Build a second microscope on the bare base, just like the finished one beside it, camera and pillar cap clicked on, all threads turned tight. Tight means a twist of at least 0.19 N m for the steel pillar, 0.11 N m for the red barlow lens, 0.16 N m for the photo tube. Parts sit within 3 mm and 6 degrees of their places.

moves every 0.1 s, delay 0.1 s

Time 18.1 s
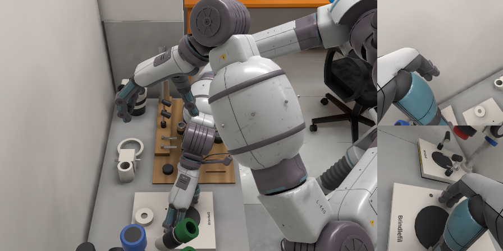C544 R502754411500600500450500413110t522493653i534623654m509624654e538702545 L490638403500600500600500502119t522514652i530370654m506370654e566656330

R500488500m500499500
hold
hold
hold
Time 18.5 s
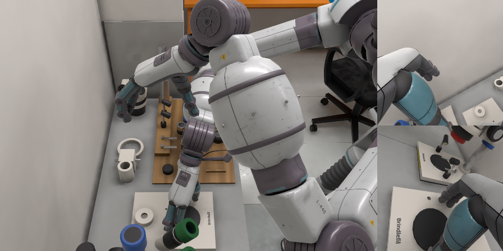C544 R502750411500600500450500413110t522493653i534623654m510623654e537700545 L490638403500600500600500502119t522514652i530370654m506370654e566656330

Ri499500500m499499500
Rt500498500i496502500m498482498
Rt500496499i492504499m497450481
Rt500494499i491505499m499437453
Rt500495499i492504499m501453445
Ri495502499m502480460
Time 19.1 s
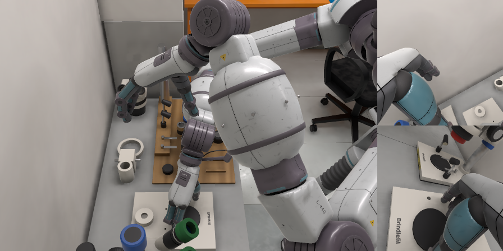C544 R502750411500600500450500413088t521488652i525629653m507564623e537700545 L490638403500600500600500502119t522514652i530370654m506370654e566656330

hold
Rm500499494
hold
hold
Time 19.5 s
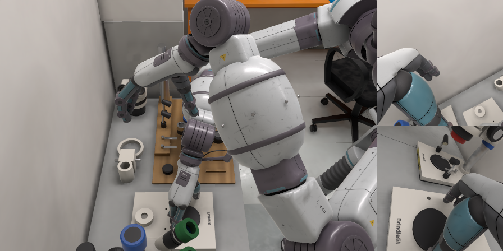C544 R502750411500600500450500413085t522486652i522629653m508555593e537700545 L490638403500600500600500502119t522514652i530370654m506370654e566656330

hold
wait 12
R498494509t500502501i500491502
R495488519t500506501i500487502
R490482534501501502500t500509501i500486501e502490528
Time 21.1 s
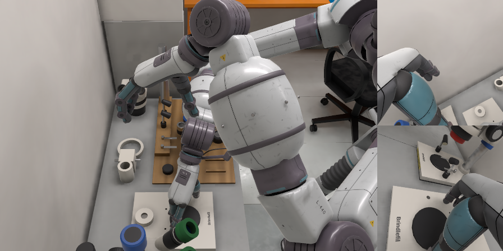C544 R501748414500600500451500413080t522488652i522622654m508555593e537699548 L490638403500600500600500502119t522514652i530370654m506370654e566656330

R488482546503501503500t500511501i500488500e504488537
R486484555504502505500t500511501i500490500
R485487557504502506500i500490500
R484491559504502507500t500504498i500489500
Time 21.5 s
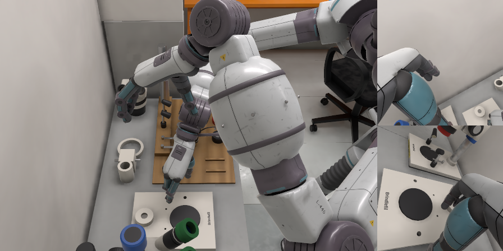C544 R495741435493600504448500414059t522501654i522607655m508555593e540693566 L490638403500600500600500502119t522514652i530370654m506370654e566656330

R484493559505502507500t500506499i500489500
R484495560505502507500t500509499i500489500
R485495559505502506500t499510500i500489500
R486496560505502506500t500511500i501489500
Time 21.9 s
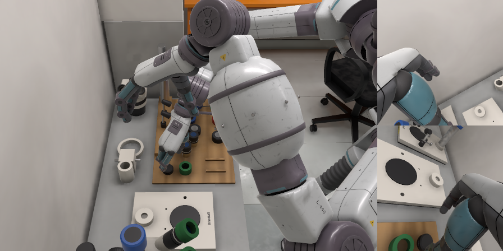C544 R488738460483598511446500416044t522510653i522594655m508554593e547688584 L490638403500600500600500502119t522514652i530370654m506370654e566656330

R486496560505502506500t500511500i501489500
R487498560505502506500t500511500i500495500
R489500556504502506500t500511500i500495500
R492506546503502505500t500510500
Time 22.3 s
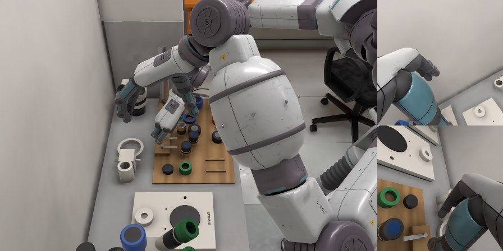C544 R483737485475595517444500417026t521523653i523585655m508554593e557683601 L490638403500600500600500502119t522514652i530370654m506370654e566656330

R494512533503501503500t500510500
R497517517t500501500i500496500m500500499
R498518506t500505499i501492498m500500497e503502503
R500513500t500501500i500501500m501500500
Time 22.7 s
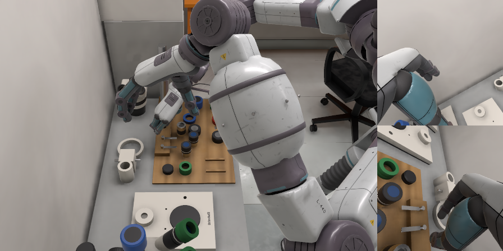C544 R481743494472594520443500418017t521530653i523580655m508554592e562683606 L490638403500600500600500502119t522514652i530370654m506370654e566656330

Rt500501500i500502500m500500501
Rt500505499i500498499m500500499
Rt500501500i500502500m500500501
R500502500i500501500
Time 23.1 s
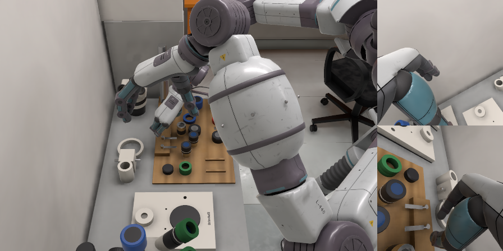C544 R481744494472594520443501418012t522534652i524578654m508554592e562683606 L490638403500600500600500502119t522514652i530370654m506370654e565656330

R500510500t500505500i500497500m500500499
R500518500t501512498i501489498m500499496
R500520500t501514496i502486496e500500499
R500516500t500496501i499506501m500500502e497491500
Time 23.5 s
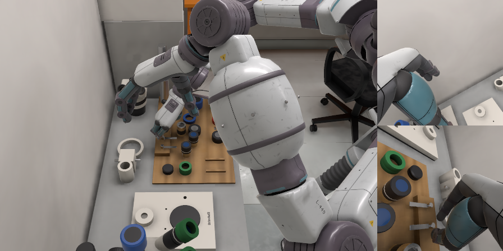C544 R481750494473594520443501418000t522543651i525571652m509554590e562685605 L490638403500600500600500502119t522514652i530370654m506370654e566656330

R500508500t499491502m500500503e497491500
Rt499488503i498514503e499498500
Rt499495501i499506501m500500501
Rt500499500i499505501
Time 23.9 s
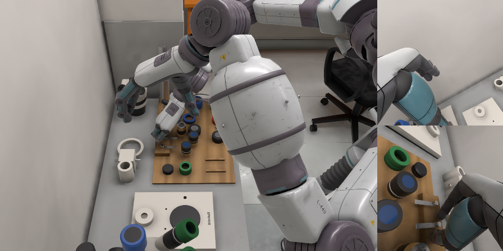C544 R481752494472594520443500418015t521533653i523581654m509554593e561683605 L490638403500600500600500502119t522514652i530370654m506370654e566656330

Rt500505500i500501501
R499500500500501500500t500507500i500498501
Ri500496500
R499501500t500505500i501495500
Rt500504500i501494500
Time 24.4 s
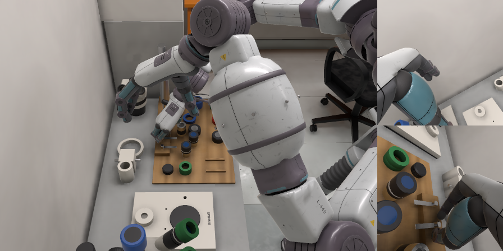C544 R481752494472594520443500418007t521539653i523580655m509554593e561683605 L490638403500600500600500502119t522514652i530370654m506370654e566656330

Rt500504500i501494500
Rt500504500i501493500
Rt500504500i501493500
Rt500499500i501492500
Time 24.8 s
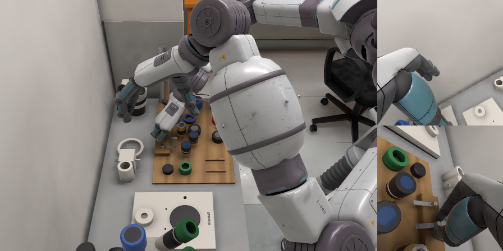C544 R481752494472594520443500418001t521543653i524575656m509554593e561683605 L490638403500600500600500502119t522514652i530370654m506370654e566656330

Rt500499500i501491499
Rt500503499i501494498
Rt501509498i502492497m500500498
Rt502514496i502490496m500499496
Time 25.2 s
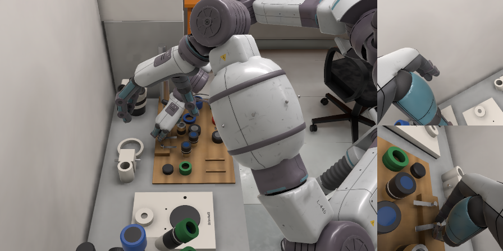C544 R481752494472594520443500418000t521542654i524571656m509554593e561683605 L490638403500600500600500502119t522514652i530370654m506370654e566656330

Rt502514496i502488496
Rm500500496
Rt502511497i502487496m500500496
Rm500500496
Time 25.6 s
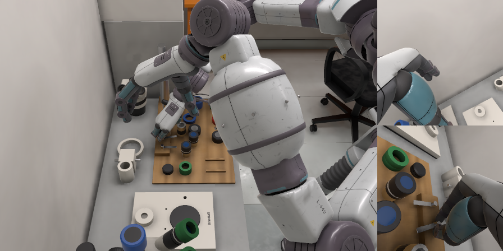C544 R481752494472594520443500418000t521545653i524571656m509553588e561683605 L490638403500600500600500502119t522514652i530370654m506370654e566656330

Rm500500496
hold
R500501501m500500496
R500496501
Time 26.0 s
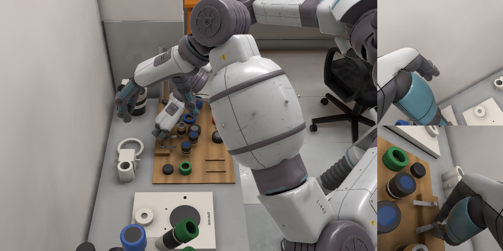C544 R481752494472594520443500418000t521545653i524571656m509554584e561683605 L490638403500600500600500502119t522514652i530370654m506370654e566656330

R500490500
R500483498t502510497i502489496m500501498
R501481494t502506499i501493498
R501482482499500500500t502505499i501494498m500502499
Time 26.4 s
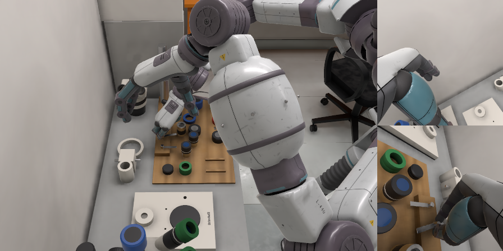C544 R481747494472594520442500418000t521545653i525571656m509554580e560680605 L490638403500600500600500502119t522514652i530370654m506370654e566656330

R501484468499501500500m500501501
R502488453499502501500t501506498m500500502
R503493444500503502500
R505498439499503502500t501507498m500500502
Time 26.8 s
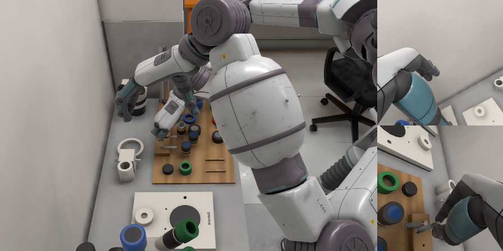C544 R482741479472594519441499419000t521544653i525571656m509555581e551683594 L490638403500600499600500502119t522514652i530370654m506370654e566656330

R506499439499503502500
R507499440498503502500
R507499440498504502500t502508498i501492498m500500499
R507499440498504502500t502507498i501493498
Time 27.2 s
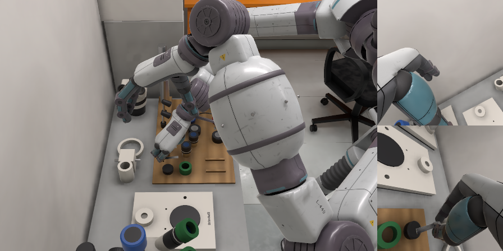C544 R484741454471594519437496422000t521544653i525571656m509555583e541689573 L490638403500600499600500502119t522514652i530370654m506370654e566656330

R507500439498503502500
R506501441498503502500
R506503446498503502500
R505507459498502502500t502509498i501492498m500500499
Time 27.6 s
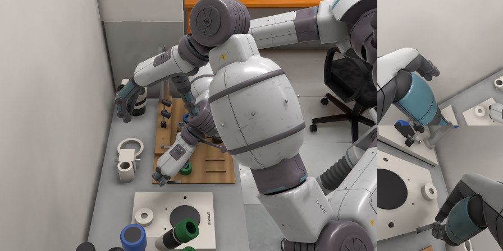C544 R486741429470594518433493426000t521544653i525571656m509555581e535692550 L490638403500600499600500502119t522514652i530370654m506370654e566656330

R503513473499502501500t502510497i501491497
R501516487499501501500t502511497i501489497m500501498
R500514495t502507498i501492498
R500509501t502506498i501493498m500501500
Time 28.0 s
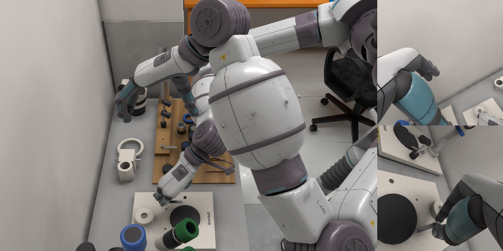C544 R487746419469593518432491428000t521545653i524571656m509556580e535696543 L490638403500600500600500502119t522514652i530370654m506370654e566656330

R500504501i501494498m500499502
hold
Rm500499502
Rt501506499
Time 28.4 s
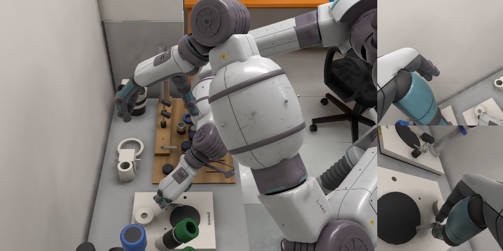C544 R487748419469593517432490428000t522544653i524572656m509555581e535696543 L490638403500600500600500502119t522514652i530370654m506370654e566656330

R499502500501497499500
R499504501501495499500
R499504501
R500505501500498500500e502505501
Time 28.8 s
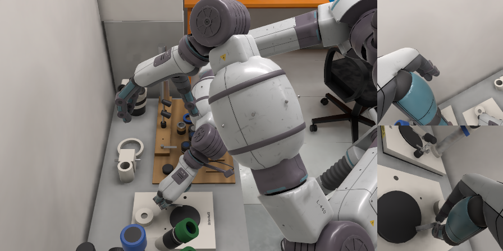C544 R487749419469593517435491425000t522544653i524572656m509555582e535696544 L490638403500600500600500502119t522514652i530370654m506370654e566656330

R500504499
R500505500
R500504500
R500505500
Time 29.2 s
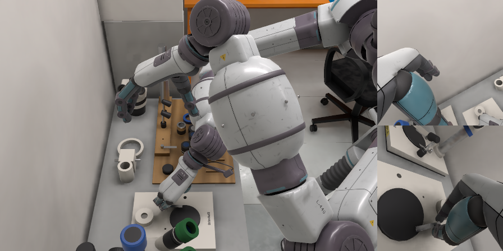C544 R487750419468593516436491424000t522544653i524572656m509555582e536697544 L490638403500600500600500502119t522514652i530370654m506370654e566656330

hold
hold
hold
R500503500
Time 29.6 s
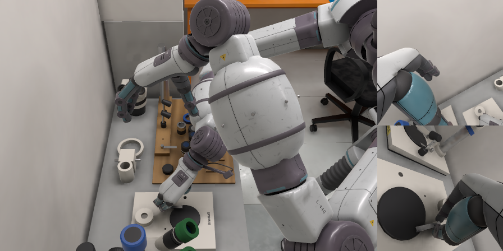C544 R487751419468593516436491424000t522544653i524572656m509555582e536698544 L490638403500600500600500502119t522514652i530370654m506370654e566656330

R500506500
hold
R500502500
hold
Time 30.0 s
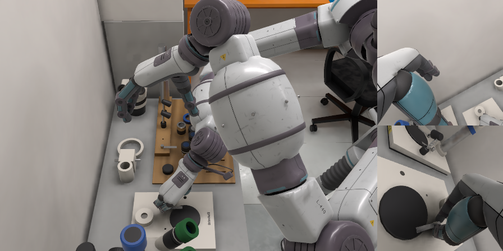C544 R487753419468593516436491424000t521544653i524572656m509555582e536698544 L490638403500600500600500502119t522514652i530370654m506370654e566656330

Rt502507498i501493498
Rt502505498i501494498
R500500500t500502500i500498500
Rt500499500i500501500
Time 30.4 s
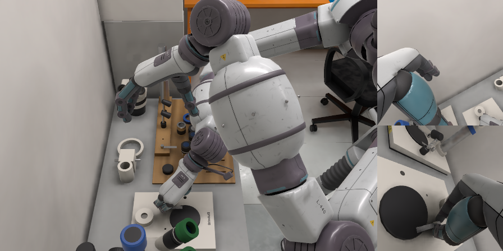C544 R487753419468593516436491424000t521544653i524572656m509555582e536698544 L490638403500600500600500502119t522514652i530370654m506370654e566656330

R499499500
R499498501t500499500
Rt500499500i500501500
R500499500t500497500i499503500
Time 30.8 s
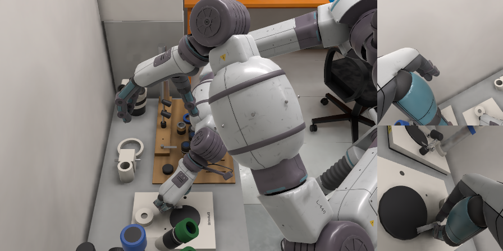C544 R487752419468593516436491424001t521543653i524573656m509555582e536698544 L490638403500600500600500502119t522514652i530370654m506370654e566656330

Rt501493500i499508499m500500503
Rt501491500i499509499
hold
Rt500497500m500500503
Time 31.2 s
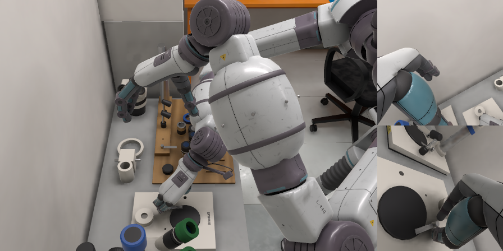C544 R487752419468593516436491424012t522536653i523581655m509555585e536698544 L490638403500600500600500502119t522514652i530370654m506370654e566656330

Rt500505500i500498500m500500508
Rt500507500i501495500
hold
Rt500506500i501495500
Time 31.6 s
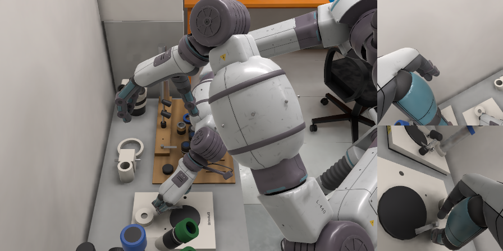C544 R487752419468593516436491424008t522539654i524580655m509555592e536698544 L490638403500600500600500502119t522514652i530370654m506370654e566656330

Rt500505500i500495500
Rt500505500i500495500
Rt500505500i500495500
Rt500503500i501495500
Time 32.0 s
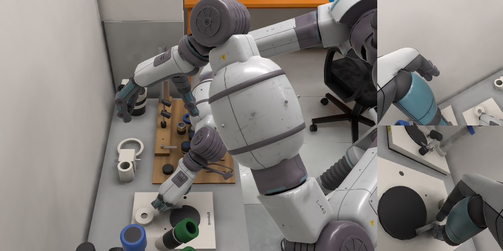C544 R487752419468593516436491424000t522544654i524574655m509555593e536698544 L490638403500600500600500502119t522514652i530370654m506370654e566656330

Rt500503499i501497499
Rt500507497i501493497m500499497
Rt501511496i501490496m500499496
hold
